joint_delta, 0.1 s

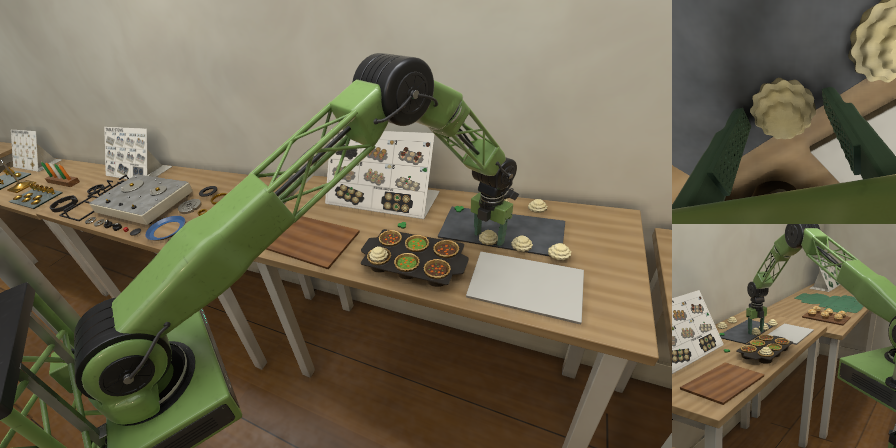R joints -2 65 76 0 39 -5, 1030 39 19, 0 0 -100, 13 -99 0, 70. Torso joints 816. Base. Camera 264 -588 822, 32 75 -58, 85 -50 -18

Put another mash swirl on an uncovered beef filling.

R500500500500500500478 B500500500
